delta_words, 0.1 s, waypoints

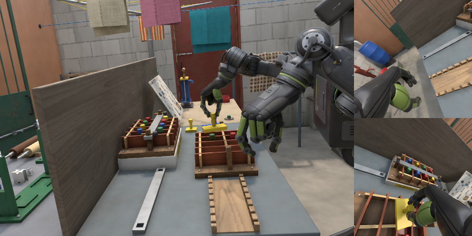R 113 255 1069, 3 100 -6, -89 6 46, 14, tips 15 31 125, 24 61 126, 6 60 125, -10 42 56, -22 42 51. L 160 223 578, 0 100 1, 99 -1 10, 33, tips 15 -23 125, 23 -71 126, 7 -71 125, -10 -40 66, -22 -39 59. Base. Camera 436, -2 24 97, 100 9 0

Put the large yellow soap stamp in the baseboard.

R left 14 down 31 near 24 cw 7 close 14t502512496i498492498m500495498r501500500l500500500 L away 1 tipaway 0 open 1t500500500i500500500m499500500r500500499l501499499 B501500500
